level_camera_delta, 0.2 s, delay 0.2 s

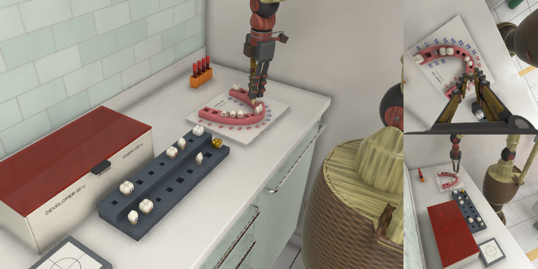R 174 577 1060, -1 100 0, 43 0 -91, 17. Camera 710, 0 58 82, 100 0 0

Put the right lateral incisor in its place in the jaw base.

R501513503501500499483
